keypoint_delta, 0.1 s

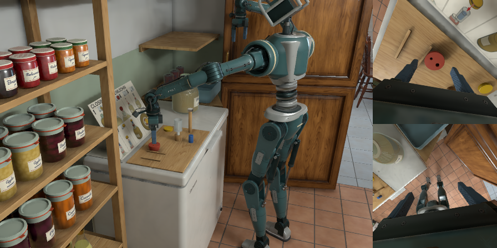R 329 374 2203, 0 100 0, 67 0 74, 110. L -156 740 1545, 0 100 1, -10 0 99, 82. Base. Camera 817, 0 40 92, 100 0 0

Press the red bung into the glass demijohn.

R500500500 L500522499
